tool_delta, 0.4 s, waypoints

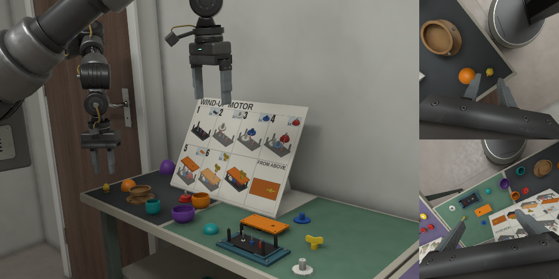R -3 143 1013, 0 100 0, -51 0 86, 110. L -347 395 1322, 0 100 0, -99 0 16, 36. Camera 1271, -1 23 97, 100 6 0

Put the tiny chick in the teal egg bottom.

R500500500 L497502551500500500500
